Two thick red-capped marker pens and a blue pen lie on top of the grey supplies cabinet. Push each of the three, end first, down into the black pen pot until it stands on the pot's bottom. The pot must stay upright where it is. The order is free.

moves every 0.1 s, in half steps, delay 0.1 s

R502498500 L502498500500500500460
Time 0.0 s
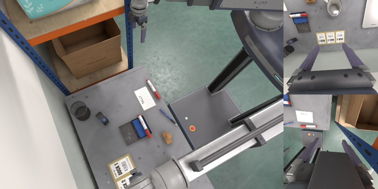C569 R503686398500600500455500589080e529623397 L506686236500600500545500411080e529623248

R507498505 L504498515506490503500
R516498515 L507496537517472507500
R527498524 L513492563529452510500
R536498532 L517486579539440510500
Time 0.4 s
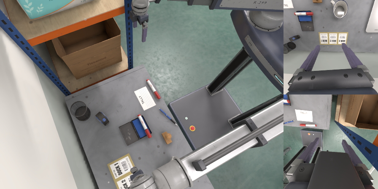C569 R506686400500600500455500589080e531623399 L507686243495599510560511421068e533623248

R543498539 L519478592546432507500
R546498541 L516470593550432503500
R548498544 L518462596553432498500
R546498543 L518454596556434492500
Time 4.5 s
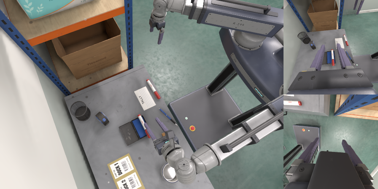C569 R528721420500600500455500589080e552660414 L517694294463556574590500544040e562660260

R502560500e500548500 L500552500e500548500
R500560500e500546500 L500552500e500546502
R500560498e500546500 L500552500e500546502
R500558498e500548500 L500550498e502548500
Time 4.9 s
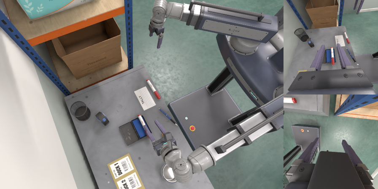C569 R528731420500600500455500589080e552670414 L517704294463556574590500544040e562670260

R500560500e500548500 L500552498e500548500
R500560500e500546500 L502552500e502546502
R502558500e500546500 L502550500e502546502
R502558500e502546500 L500548500e502546500
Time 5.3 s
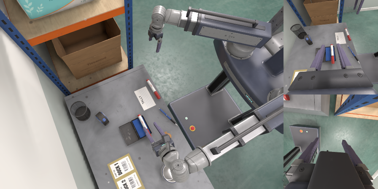C569 R528741420500600500455500589080e552680414 L517714294463556574590500544040e562680260

R500558500e500546500 L500550498e500546500
R500558500e500546500 L500552500e500546502
R500558498e500548500 L502552500e502548502
R500558498e500546500 L502550500e502546502
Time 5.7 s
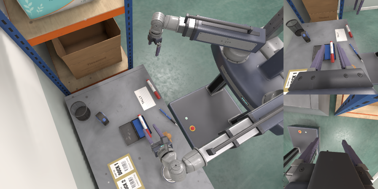C569 R528751420500600500455500589080e552690414 L517724294463556574590500544040e562690260

R500558500e500548500 L500550498e502548500
R502560500e500548500 L500552498e500548500
R502558500e502546500 L500552500e500546502
R500554500e500546500 L502546500e502546500
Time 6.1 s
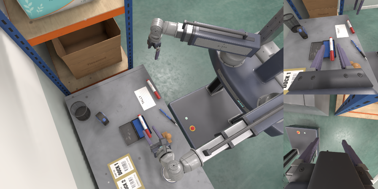C569 R528761420500600500455500589080e552700414 L517734294463556574590500544040e562700260

R500546500e500546500 L500540500e502546498
R500538500e500540500 L500532498e503540496
R500524498e500526500 L500522500e502526498
R500510498e500512500 L502510500e502512500
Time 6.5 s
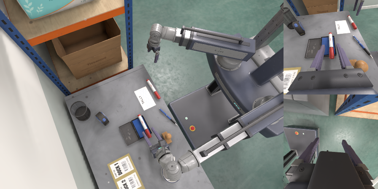C569 R528770420500600500455500589080e552708414 L517742294463555575590500544040e562708259

hold
hold
L500500498
L501506496496500499500
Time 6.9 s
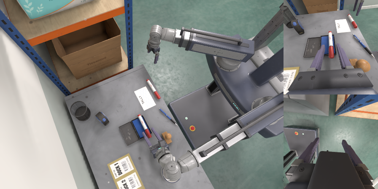C569 R528771420500600500455500589080e552708414 L517743294463555575590500544040e563708260

L503514494492500497500
L505522493489500494500
L505526491487500492500
L505522491489500494500
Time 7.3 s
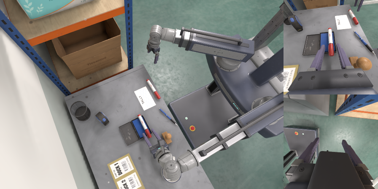C569 R528771420500600500455500589080e552708414 L518747293465561571590500544040e562708261

L505516493490500497500
L503510494
hold
hold
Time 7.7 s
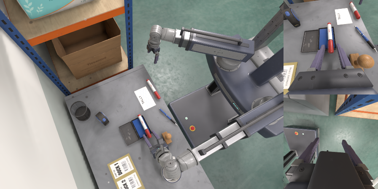C569 R528771420500600500455500589080e552708414 L518749292466565568590500544040e562708261

L502498500500500500460
hold
hold
hold
hold
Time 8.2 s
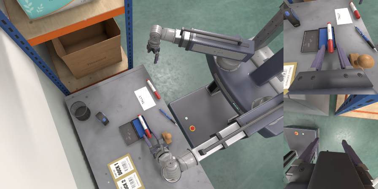C569 R528771420500600500455500589080e552708414 L519749292466565568590500544030e562708261

hold
hold
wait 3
R502496500 L500496500
R502484500e500486500 L500486500e500486500
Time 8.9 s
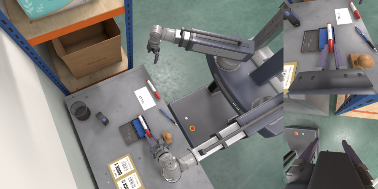C569 R528771420500600500455500589080e552708414 L519749292466565568590500544019e562708261

R500470500e500472500 L500470500e500472500
R500454500e500460500 L500454498e500460498
R500442500e500454500 L500442498e503454494
R500438500e500452500 L502438500e503452494
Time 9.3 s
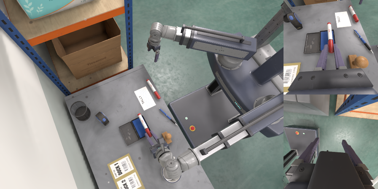C569 R528764420500600500455500589080e552701414 L518741292466565568590500544019e562701261

R500438500e500452500 L502440500e502452498
R500438500e500454500 L500444500e500454498
R502438500e502452500 L500444500e500452498
R502438498e502454500 L500444500e500454500
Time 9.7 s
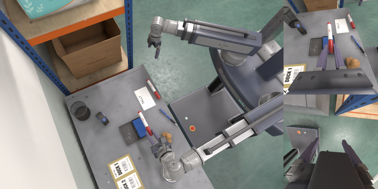C569 R528754420500600500455500589080e552691414 L519731292466564569590500544019e562691261

R500438498e500454500 L500444500e500454498
R500440500e500454500 L500446500e500454500
R500448500e500454500 L500454500e500454502
R502462500e500464500 L502468500e499464504
